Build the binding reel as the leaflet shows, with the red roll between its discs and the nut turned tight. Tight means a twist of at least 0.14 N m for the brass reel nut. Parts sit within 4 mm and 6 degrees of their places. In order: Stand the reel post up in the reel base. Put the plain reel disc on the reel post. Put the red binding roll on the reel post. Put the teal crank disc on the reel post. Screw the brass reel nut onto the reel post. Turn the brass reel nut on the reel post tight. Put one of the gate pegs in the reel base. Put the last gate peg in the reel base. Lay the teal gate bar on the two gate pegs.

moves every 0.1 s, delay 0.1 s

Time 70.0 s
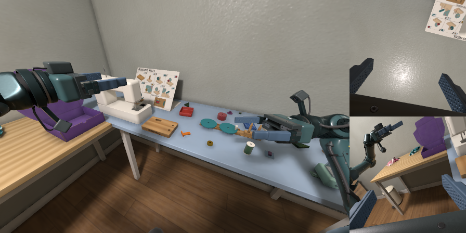C531 R547548319401507510512526596110e607594258 L452516333553506584415500553110e367545248 E492531

hold
R500498500 L500498500
R500493500e500493500 L500492500e500493500
R500485500e500485499 L500485500e500485500
R500479500e500479500 L500479500e500479500
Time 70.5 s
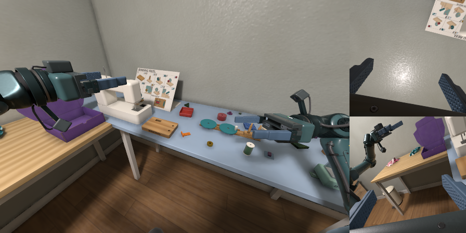C531 R547547319401507510512526596110e607594258 L452516333553506584415500553110e367545249 E492531

R500474500e501476502 L500475500e500476501
R500474500e501476502 L500475500e500477501
R500476500e501477501 L500476500e500478501
R500479500e500479500 L500479500e500479500
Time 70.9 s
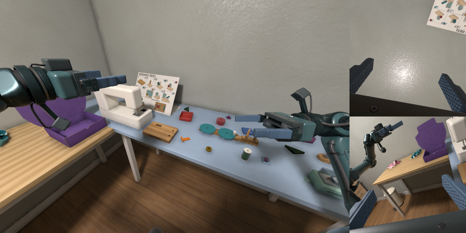C531 R547546319401507510512526596110e608594259 L452515333553506584415500553110e367546249 E492531

R500481500e499480499 L500481500e500480499
R500478500e500478500 L500478500e500478500
R500478500e500478500 L500477500e500477500
R500479500e500479500 L500479500e500479500
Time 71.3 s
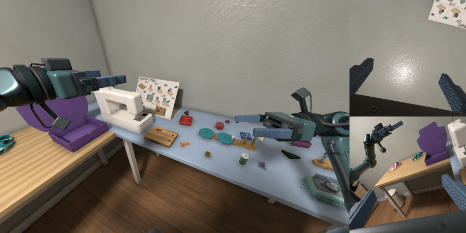C531 R547546319401507510512526596110e608594259 L452514333553506584415500553110e367546249 E492531

R500480500e500480500 L500480500e500480500
R500482500e499481499 L500482500e500481499
R500488500e497485496 L500488500e499483497
hold
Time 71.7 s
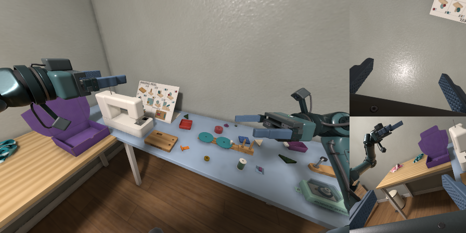C531 R547547319401507510512526596110e608594259 L452515333553506584415500553110e367546249 E492531

hold
hold
hold
hold
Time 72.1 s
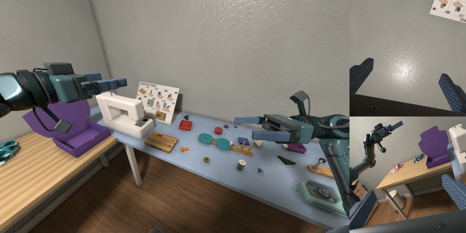C531 R547548319401507510512526596110e607594258 L452517333553506584415500553110e367545248 E492531

L500499500 E497500
E479502
E449504
E416506
E391508
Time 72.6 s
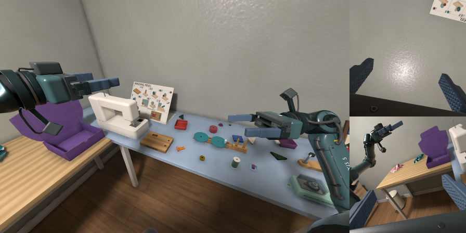C532 R539548323400507502504526596110e604594266 L444516330547506588412500547110e365545238 E488532

E381509
E390509
E417507
E452504
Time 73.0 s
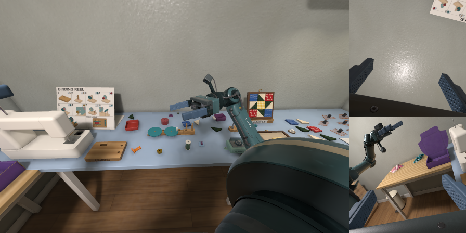C534 R491547331410507457460526588110e575593311 L403515295501506600400500501110e374544178 E461534

hold
hold
hold
hold
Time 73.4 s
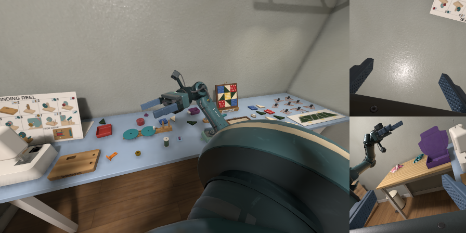C534 R474546329418507443446526580110e560593322 L393515278485506599401500485110e384544158 E452534

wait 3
B501497497
B504493494
B506489490
B508486486
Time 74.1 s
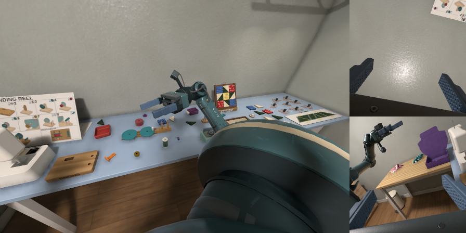C534 R474546329419507442446526580110e560593323 L393515278485506599401500485110e384544158 E451534

B509483483
B511479480
B512475476
B514473473
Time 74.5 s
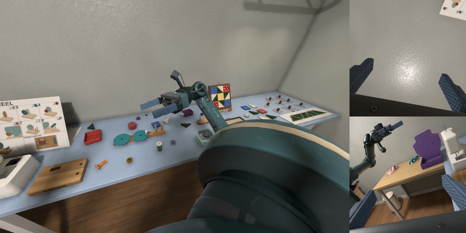C534 R474546329419507443446526580110e560593323 L393515278485506599401500485110e384544158 E451534

B515470471
B516468469
B517465467
B519464465
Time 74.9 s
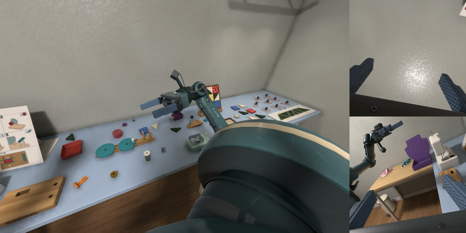C534 R474546329419507443446526580110e560593323 L393515278485506599401500485110e385544158 E451534

B519462464
B520461462
B519461462
B519461462
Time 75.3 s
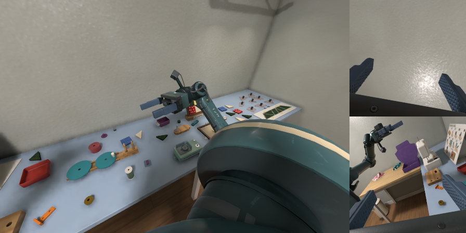C534 R474546329419507443446526580110e560593322 L393515278485506599401500485110e384544158 E451534

B519461463
B520461463
B519462464
B518463464
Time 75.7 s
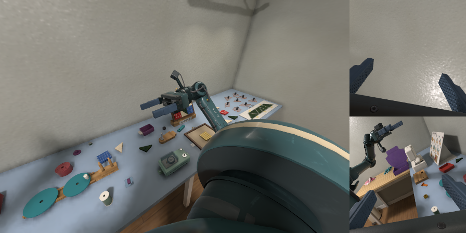C534 R474546329419507443446526580110e560593323 L393515278485506599401500485110e384544158 E451534

B518465466
B517467468
B516469470
B514472473
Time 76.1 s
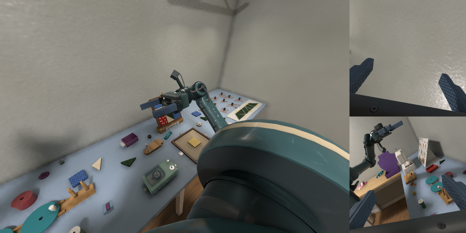C534 R474546329419507443446526580110e560593323 L393515278485506599401500485110e384544158 E451534

B513475476
B511478478
B510481481
B508485485
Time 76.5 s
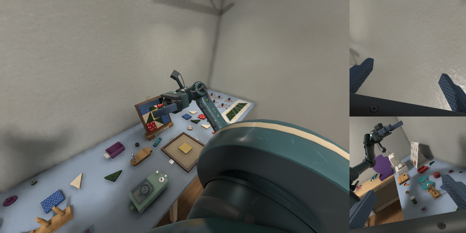C534 R474546329419507442446526580110e560593322 L393515278485506599401500485110e384544158 E451534

B506489489
B504492493
B502496496
hold
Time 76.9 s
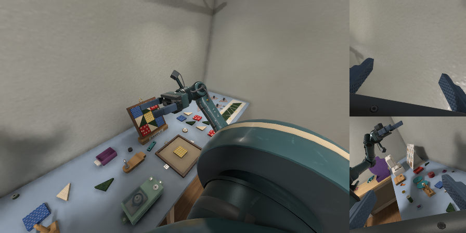C534 R474546329419507442446526580110e560593322 L393515278485506599401500485110e384544158 E451534

hold
hold
hold
L500501501500500499464
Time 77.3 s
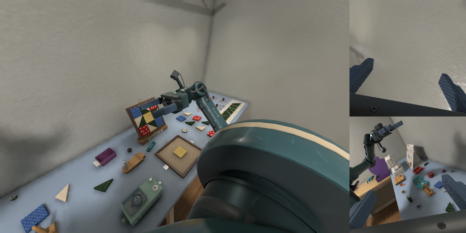C534 R474546329419507442446526580110e560593323 L393515278485506599401500485110e384544158 E451534

L502505502500499496500
L504512505499499491500
L508523510498498483500
L512533515497497474500
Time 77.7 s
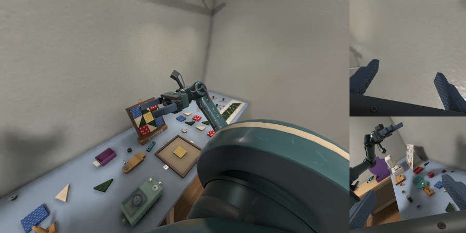C534 R474546329419507442446526580110e560593323 L394517279484508598402507484089e384545159 E451534

L515543520496495466500
L517549522495494462500
L519553523494493459500
L520553523493491458500
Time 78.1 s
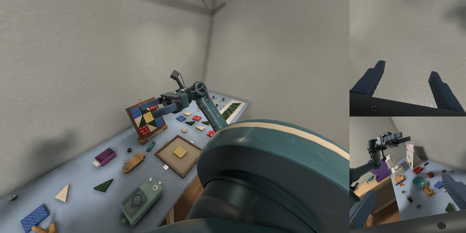C534 R474546329419507442446526580110e560593323 L399534287485520597416549477074e382554170 E451534

L519553522492490458500
L519553522491489458500
L519552521490489459500
L520550521489488460500
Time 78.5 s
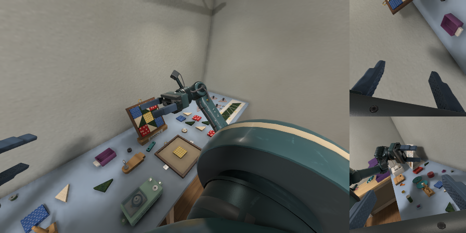C534 R474546329419507442446526580110e560593323 L407557297490539592465585461074e384568185 E451534

L520550520487487460500
L520549520486487461500
L520549519485487461500
L520548519484487462500
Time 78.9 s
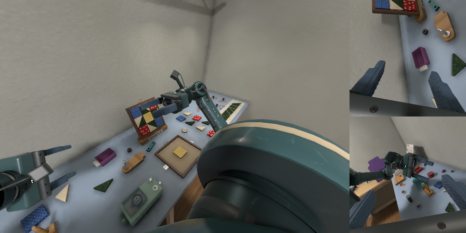C534 R474546329419507442446526580110e560593323 L416579306503557582526579445074e391581197 E451534

L519546519482487464500
L520545518481488465500
L519543517483489469500e524517523
L517540516485491474500
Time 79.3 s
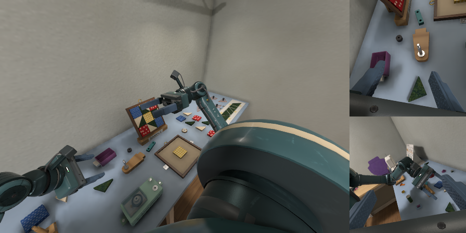C534 R474546329419507443446526580110e560593323 L424600315525569568571535439074e400590208 E451534

L514533514489493482500
L510527512492496489500
L506519508496498495500
L503511505
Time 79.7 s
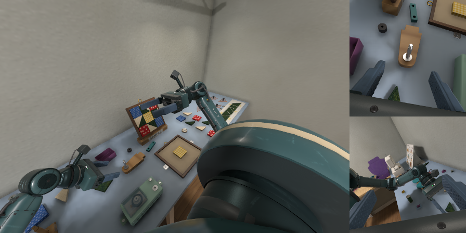C534 R474546329419507442446526580110e560593323 L431615321539570559583501444074e408594215 E451534

L502505502
hold
hold
hold
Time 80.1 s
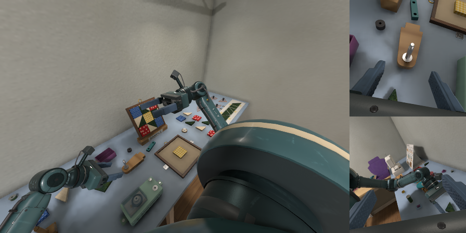C534 R474546329419507442446526580110e560593323 L432618322540570559583500444074e410595216 E451534

L501502502
L503506505
L506511509
L508515512
L510517513
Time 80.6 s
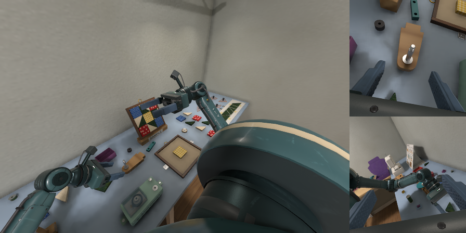C534 R474546329419507442446526580110e560593323 L433620324540570559583500444074e411595218 E451534

L509517513
L508516512500500499500
L507515510
L505512507
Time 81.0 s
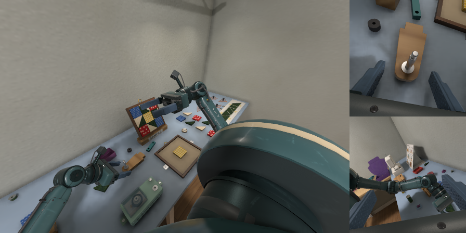C534 R474546329419507442446526580110e560593323 L437627330540570559583499444074e416596223 E451534

L504507505
hold
hold
L500500500
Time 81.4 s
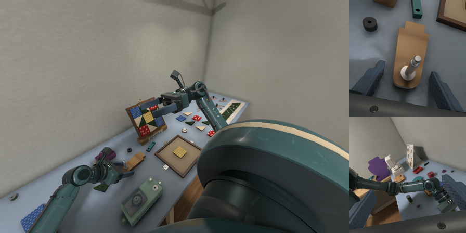C534 R474546329419507442446526580110e560593323 L438631332541570559583499444074e418596225 E451534

L500500500500500500460
L500500500500500500460
L500500500500500500460
L500500500500500500460
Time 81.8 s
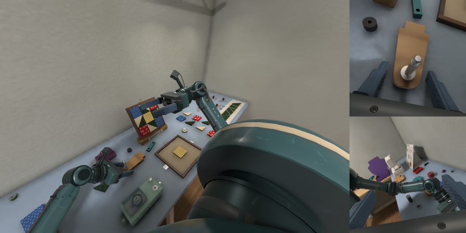C534 R474546329419507442446526580110e560593323 L438631332541570559583499444059e418596225 E451534

L500500500500500500460
L500500500500500500460
L500500500500500500490
L500500500500500500490
L500500500500500500490
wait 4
L500496500
L500491500
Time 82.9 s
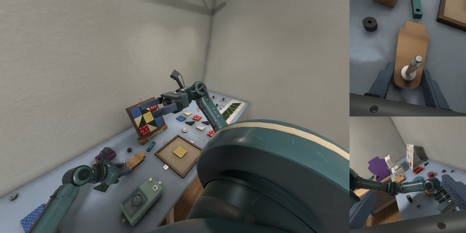C534 R474546329419507442446526580110e560593323 L438631332541570559583499444045e418596225 E451534

L500483501
L502476502501500500500
L506467504503500500500
L510462507504500499500
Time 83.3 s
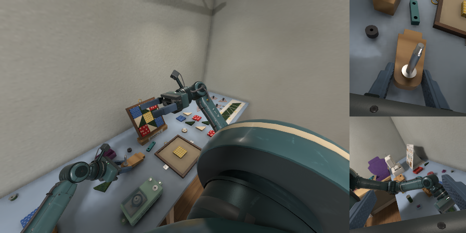C534 R474546329419507442446526580110e560593323 L439624333540570559583499444045e417594226 E451534

L516458511505499498500
L519458513507499497500
L519461513507500497500
L516468511506500497500
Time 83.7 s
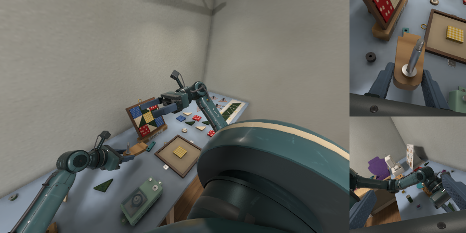C534 R474546329419507442446526580110e560593323 L445607337541564564583502445045e417592229 E451534

L512477509505500498500
L507486505503500499500
L504493502
hold
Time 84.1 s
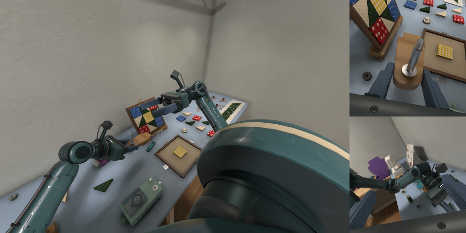C534 R474546329419507442446526580110e560593323 L450597340543559568584503445045e418590233 E451534

L500500500
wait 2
B499503503
B498508507
B497514512
